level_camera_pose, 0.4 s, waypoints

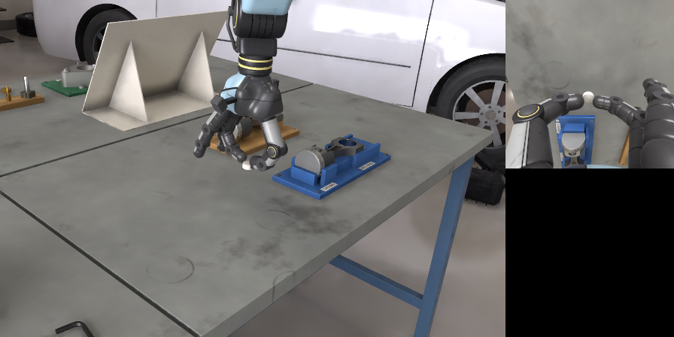R 11 406 898, -3 100 2, -75 -3 67, 13, tips 0 -22 158, 30 100 174, 0 15 160, -30 94 176. Camera 490, 2 42 91, 100 -5 0
R503601475497600502425497567013t500500500i500500500m500500500r500500500

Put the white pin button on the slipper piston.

R527598494498600502426497567000t500504498m500492496
